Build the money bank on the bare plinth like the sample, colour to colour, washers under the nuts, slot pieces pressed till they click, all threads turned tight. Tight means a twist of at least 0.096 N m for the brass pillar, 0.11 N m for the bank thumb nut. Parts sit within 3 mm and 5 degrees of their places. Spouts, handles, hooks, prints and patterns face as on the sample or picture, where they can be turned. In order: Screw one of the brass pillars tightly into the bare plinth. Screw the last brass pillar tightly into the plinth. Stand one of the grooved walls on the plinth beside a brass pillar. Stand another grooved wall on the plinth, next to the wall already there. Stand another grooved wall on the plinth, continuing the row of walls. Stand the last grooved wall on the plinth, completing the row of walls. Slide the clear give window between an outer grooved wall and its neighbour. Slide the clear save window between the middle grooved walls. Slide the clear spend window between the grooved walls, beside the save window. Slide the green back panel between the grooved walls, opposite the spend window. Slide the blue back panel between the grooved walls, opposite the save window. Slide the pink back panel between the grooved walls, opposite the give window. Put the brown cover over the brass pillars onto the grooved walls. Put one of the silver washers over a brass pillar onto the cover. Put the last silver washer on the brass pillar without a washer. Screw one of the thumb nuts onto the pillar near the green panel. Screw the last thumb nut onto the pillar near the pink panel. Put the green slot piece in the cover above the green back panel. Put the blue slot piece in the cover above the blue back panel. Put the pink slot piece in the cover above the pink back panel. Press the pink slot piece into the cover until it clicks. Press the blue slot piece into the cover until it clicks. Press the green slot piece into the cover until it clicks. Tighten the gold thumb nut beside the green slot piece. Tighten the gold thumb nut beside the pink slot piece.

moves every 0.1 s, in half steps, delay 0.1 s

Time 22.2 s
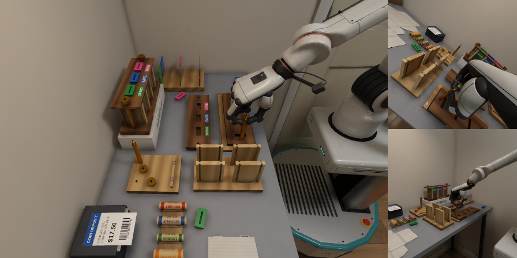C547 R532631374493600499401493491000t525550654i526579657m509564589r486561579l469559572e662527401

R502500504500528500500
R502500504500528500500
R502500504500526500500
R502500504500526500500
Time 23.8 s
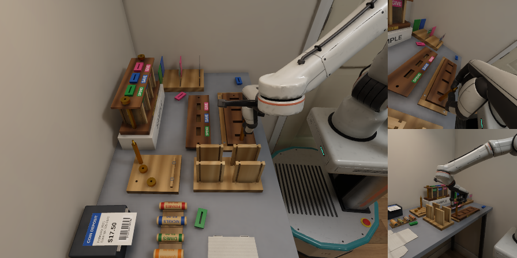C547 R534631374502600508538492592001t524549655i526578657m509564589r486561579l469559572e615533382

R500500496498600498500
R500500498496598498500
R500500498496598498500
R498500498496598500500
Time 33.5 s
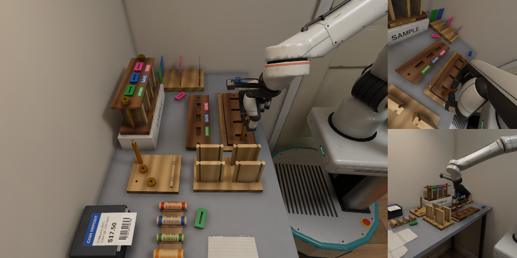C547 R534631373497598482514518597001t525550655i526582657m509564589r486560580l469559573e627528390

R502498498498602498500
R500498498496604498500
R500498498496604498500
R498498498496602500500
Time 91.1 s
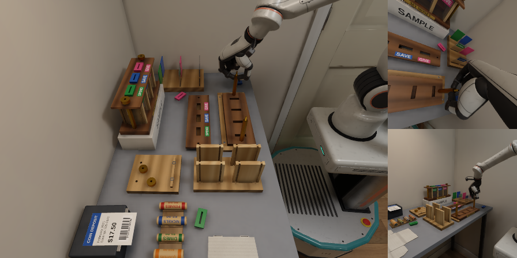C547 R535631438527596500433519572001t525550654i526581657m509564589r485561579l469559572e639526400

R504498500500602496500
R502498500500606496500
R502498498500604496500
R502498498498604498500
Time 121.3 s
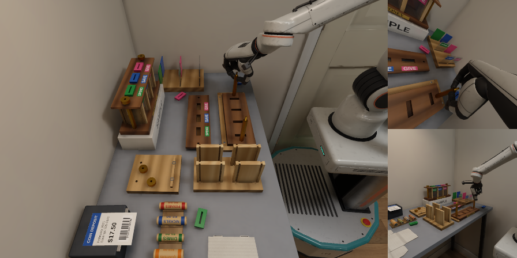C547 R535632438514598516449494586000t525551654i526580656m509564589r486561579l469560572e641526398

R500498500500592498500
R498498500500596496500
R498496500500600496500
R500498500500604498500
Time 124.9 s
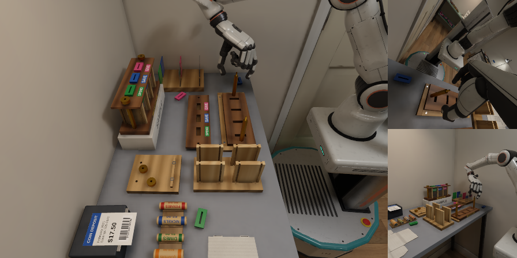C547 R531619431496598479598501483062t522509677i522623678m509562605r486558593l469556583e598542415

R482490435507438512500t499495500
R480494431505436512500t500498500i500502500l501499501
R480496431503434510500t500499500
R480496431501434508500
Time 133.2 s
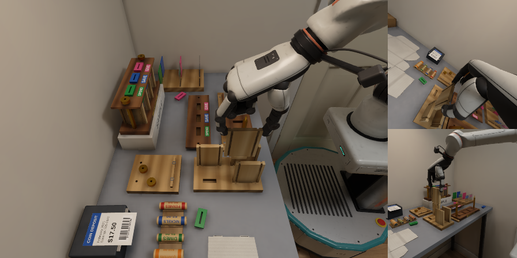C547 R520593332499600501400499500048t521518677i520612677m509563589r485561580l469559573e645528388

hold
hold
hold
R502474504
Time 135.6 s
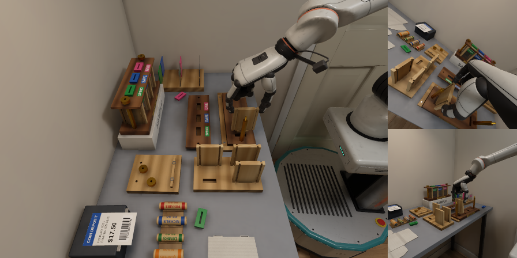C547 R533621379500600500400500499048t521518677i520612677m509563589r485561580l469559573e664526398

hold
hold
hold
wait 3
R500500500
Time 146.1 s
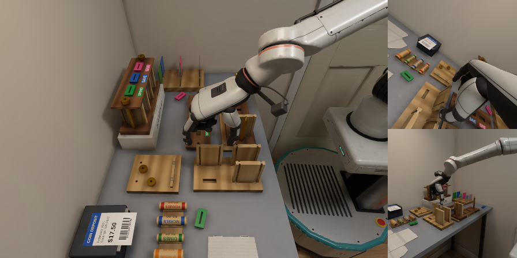C547 R502621348499600501400499501067t521506676i521627678m509562605r486557594l470555585e632533386

hold
hold
hold
R504496504
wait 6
R502506500t500506500i500496500
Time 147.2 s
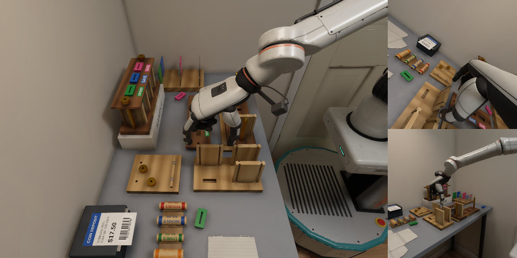C547 R502621348499600501400499501067t521506676i521627678m509562605r486557594l470555585e632533387

R502516500
R502526502t500506500i500496500
R502528502t500505500i500496500
R502522502t500505500i500496500
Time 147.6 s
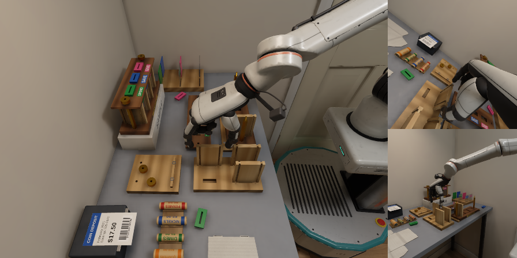C547 R502626348499600501400499501057t522513676i521622678m509562605r486557594l470555585e631533386

R504514502t500505500i500495500
R504506502t500504500i500495500
Rt500504500i500495500
Rt500503499i500495499
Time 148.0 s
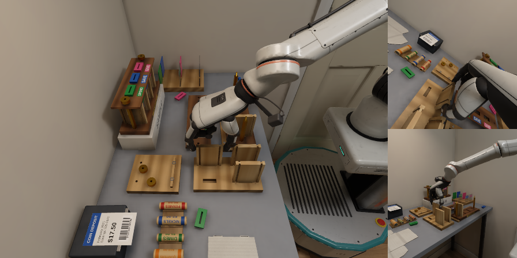C547 R503628348499600501400499501050t522517676i521616678m509562605r486557594l470555585e630533386

Rt500506500i500494500r500500499l500500499
Rt501519498i502481498m500500496r500500496l500501497
Rt502533495i503469495l501501496
R502488500t502535494i503466494m500500495r500500496l501501496
R502478500t502537493i503464493m500500495r500500496l501501496
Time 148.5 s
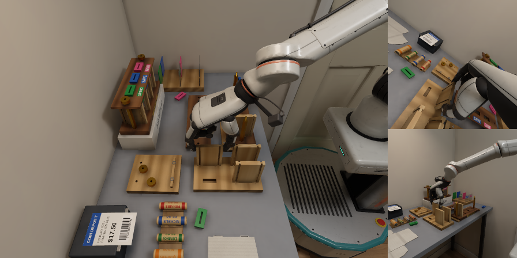C547 R502627348499600501400499501047t521519676i521614678m509562600r486557589l470557580e631533386

R502466502t503538493i504463493r500500496
R502458502m500500496r500501496l500501497
R502460502m500500496r500501496l500501497
R502468502
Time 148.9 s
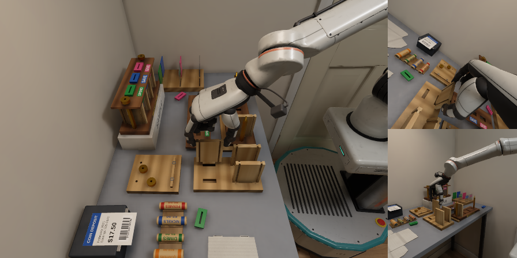C547 R502620348498600501400498501047t521520676i522614678m509562595r486558584l470558576e632533387

R504482502m500500496r500501496l500501497
hold
Rm500501497r499501497l500501497
hold
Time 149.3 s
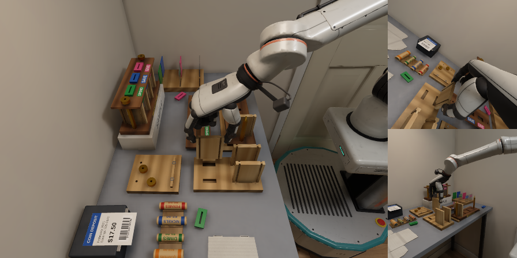C547 R502618348499600501400499501047t521520676i522614678m509563590r486559580l469559573e633532387

R502494502m500502498r499502499
R502474502
R504448506
R511420515
R518406525
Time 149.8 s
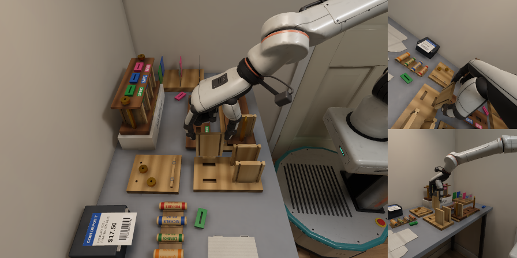C547 R503608349498600501400498501048t521520676i522614678m509564589r485560580l469559572e635531388

R531408544
R542424561500502498500
R551446575
R557468586
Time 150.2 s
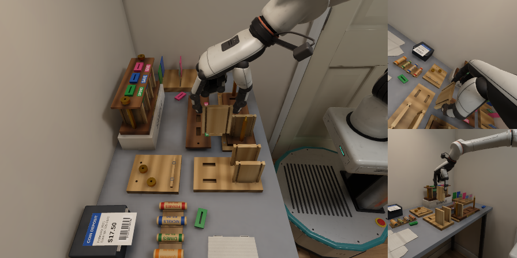C547 R509593359498600501400498502048t521520676i522614678m509564589r485560580l469559572e646528393

R560492592
R560508590t504538493i502463493
R558524588
R555540584
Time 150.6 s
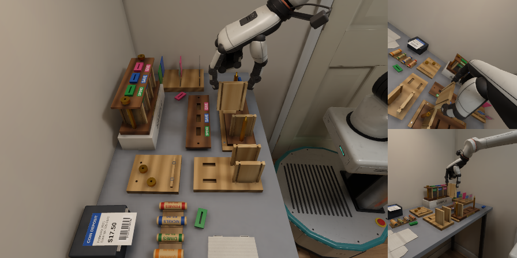C547 R523593381498600500400498502048t522520677i521614678m509564589r485560580l469559572e661526397

R548562571
R538578559502502498500
R527592542
R518594527
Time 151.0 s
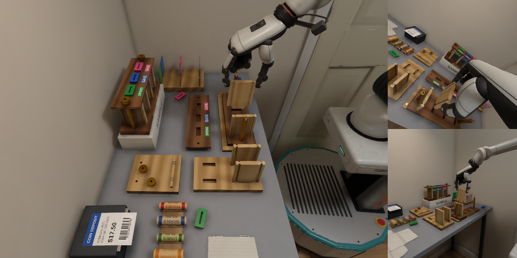C547 R532609394499600500400499502048t523520677i520614678m509564589r485560580l469559572e668526398

R509578515
R504554504
R502526500
Rt502537492i505463493
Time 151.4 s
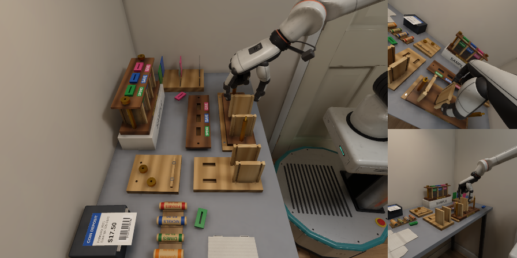C547 R533622396499600501400499502048t523520677i520614678m509564589r485560580l469559572e665526398

hold
hold
hold
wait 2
R500498500t501537493
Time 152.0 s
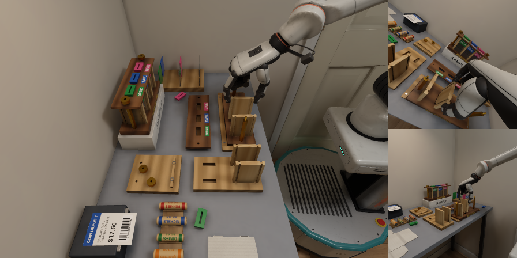C547 R533622396499600501400499502047t523520677i521614678m509564589r485560580l469559572e666526398

hold
hold
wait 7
R502504500
R502510500
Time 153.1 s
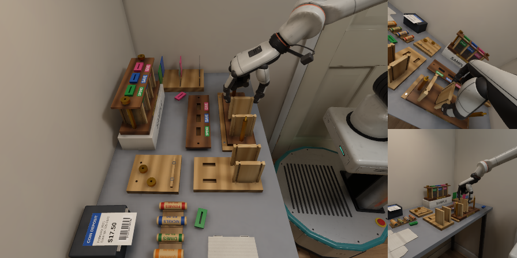C547 R533623396499600501400499502048t522520677i521614678m509564589r485560580l469559572e665526398

R502514500
R502516500
R502516500
R502518502
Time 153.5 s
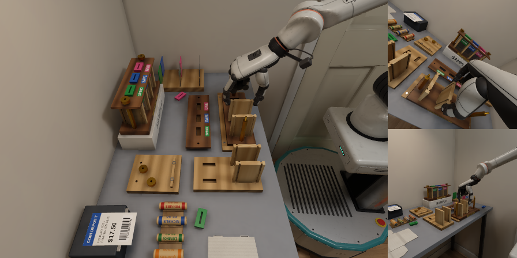C547 R533625396499600501400499502048t521520677i521614678m509564589r485560580l469559572e664526398

R502522502
R502524500
R502520500
hold
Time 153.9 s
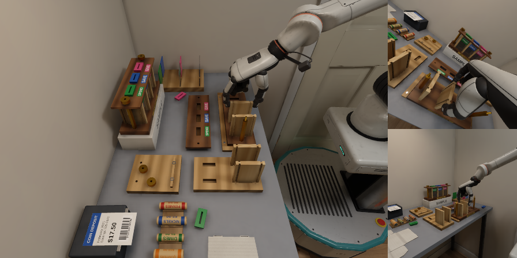C547 R533627396499600501400499502048t521520677i521614678m509564589r485560580l469559572e664526398

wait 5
R502506502t501519498i501481498
R502500502t500501500i500499500
R502498502t500499500i500501500
Rt500499500i500501500
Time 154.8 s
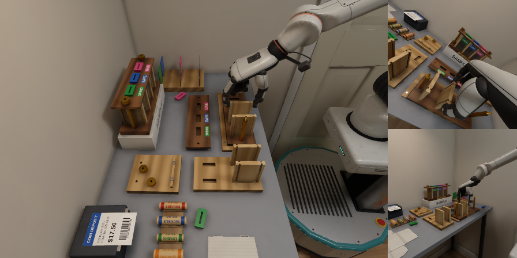C547 R533627396499600501400499502050t521519677i521616678m509564589r485560580l469559572e664526398

Rt500499500i500501500
R502496500t500498500i500502500
R502480500t500491500i500508500m500498506r500500504l501498505
R500462498t500488500i500512500m500497510r500498505l500498505
R499458486t500491500i500507500m500497511r501496506l501497508
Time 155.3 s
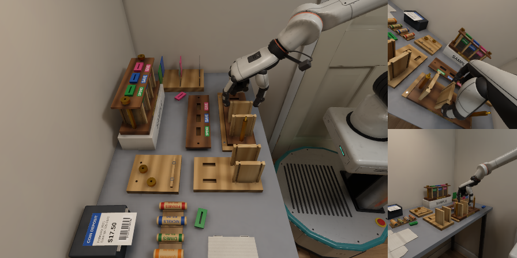C547 R533624396499600501400499502059t521512677i521623678m509563593r486560582l469558575e665526398

R498468466m500500509r500498507l500499505
R496480438m500501506r500499506l500500504
R496488414r500501505l501500502
R494494403m500500502r500500503l501500502
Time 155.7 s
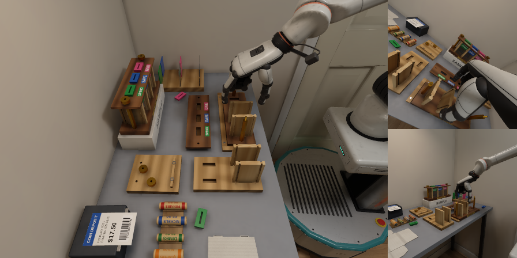C547 R532618386499600501400499503067t521506677i521628678m509562604r486557590l469556581e666526398

R494496401r500500503l501500502
R494500399498498500500
R494500399l501499502
R494498399
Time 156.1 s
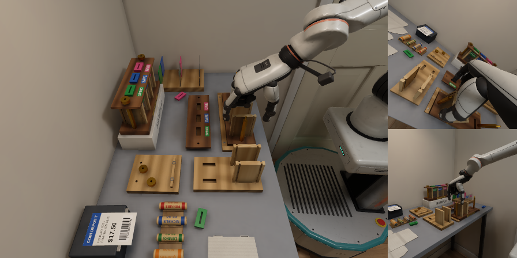C547 R531618363499600502400499502067t521506677i521628678m509562605r486557594l470556584e660526396

R494498401
R494500401
R496504408496498502500
R496510432
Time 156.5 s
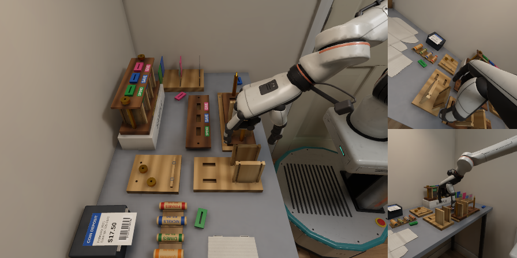C547 R530618341499600502400499502067t521506677i521628678m509562605r486557594l470555585e652527391

R499516458
R499510484
hold
hold
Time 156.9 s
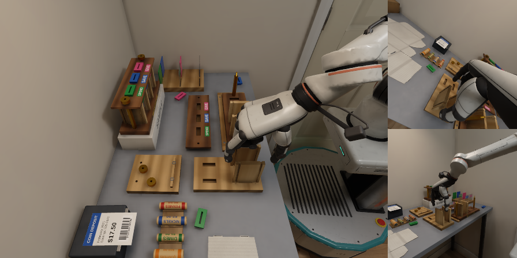C547 R530621332499600501400499501067t521506677i521628678m509562605r486557594l470555585e649528389

hold
hold
hold
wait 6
R502508502t500504500i500495500
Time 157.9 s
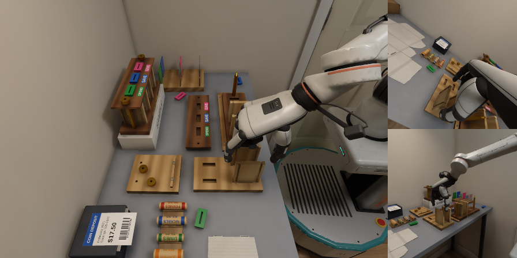C547 R530621332498600500400498501067t521506677i521628678m509562605r486557594l470555585e649528389

R502516502
R502524502t500504500i500495500
R502528502t500504500i500495500
R502524502t500504500i500495500
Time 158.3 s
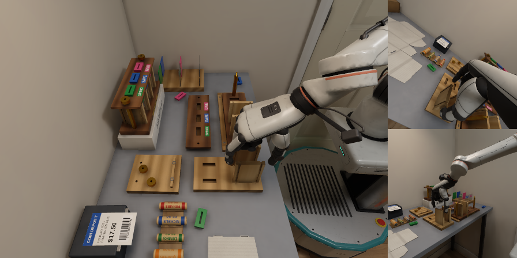C547 R530625332499600500400499501060t521510677i521622678m509562605r486557594l470555585e648528388

R502516502t500504500i500495500
Rt500504500i500495500
R502500502t500504500i500495499
Rt500504500i500495496
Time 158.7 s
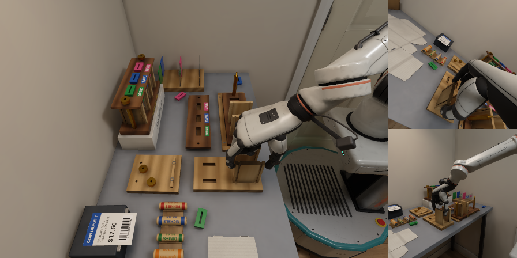C547 R530628332498600500400498501052t521515677i521615678m509562605r486557594l470555585e648528388

Rt500501500i500499500
Rt501514499i501488501m500500498r500500498l500500498
R502496502t502527497i503475499m500499495r500500496l501500496
R502490502t502536494i504464493r500500496
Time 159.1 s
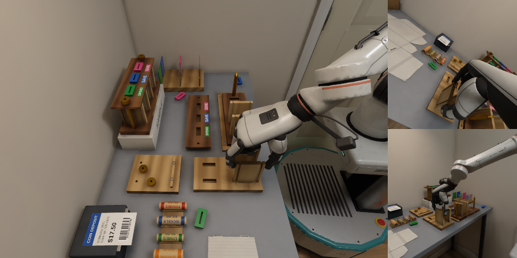C547 R530628333498600500400498501049t522517677i521613678m509562604r486557593l470555584e648528388

R502480502m500500495r500500496l501501496
R502466502t502537493i503464489m500500495r500500496l501501496
R502456502m500500496r500500496
R502460502i504466490m500500496r500501496l500501497
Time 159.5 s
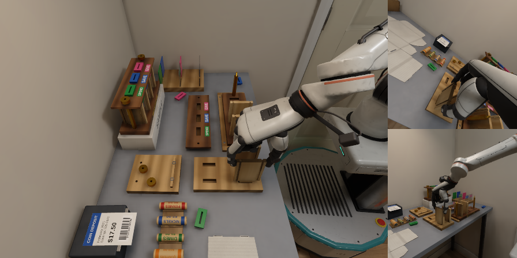C547 R530623333498600500400498501047t521517677i521611677m509561597r486557587l470556578e649528389

R502470502500498498500i505466492m500500496r500501496l500501497
R502484502m500500496r499501496l500501497
R500494502500500500500m500501497r499501496l500501497
hold
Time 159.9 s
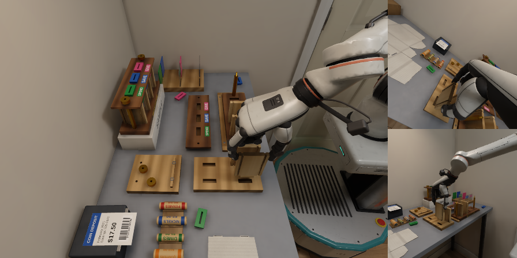C547 R530618333499600500400499500047t521517677i522612676m509561592r486558583l470558574e650527389

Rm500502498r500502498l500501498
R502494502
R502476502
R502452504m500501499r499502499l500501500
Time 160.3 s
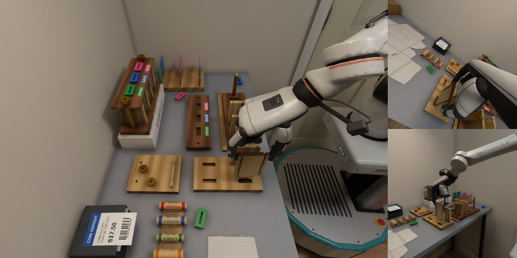C547 R530617333499600500400499501048t521517677i522612676m509563590r486560580l469559572e650527390

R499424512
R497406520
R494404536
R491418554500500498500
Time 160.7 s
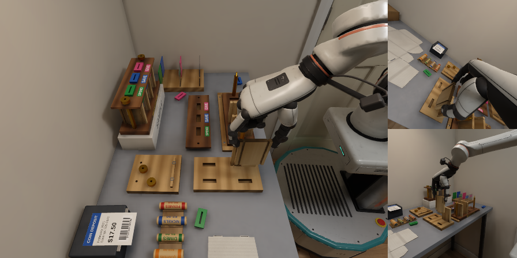C547 R529601335498600500400498501049t521517677i522612676m509564589r485561580l469560572e654527392

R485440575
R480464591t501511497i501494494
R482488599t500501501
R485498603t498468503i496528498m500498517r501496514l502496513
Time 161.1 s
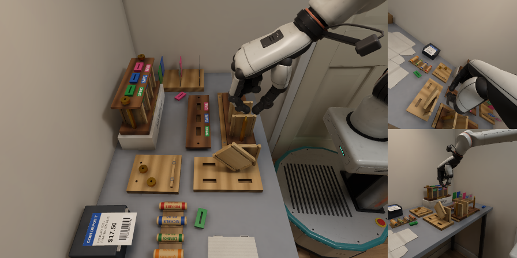C547 R524590355500600500400500500000t523554670i525579665m509564589r485561580l469560572e656526395

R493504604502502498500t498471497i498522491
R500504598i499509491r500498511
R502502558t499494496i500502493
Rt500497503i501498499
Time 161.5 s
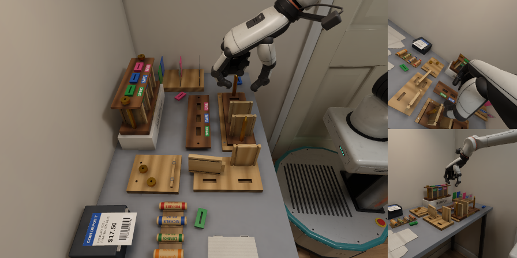C547 R523590373501600500400501501032t522526668i524598657m509562606r486557594l470556585e658526397

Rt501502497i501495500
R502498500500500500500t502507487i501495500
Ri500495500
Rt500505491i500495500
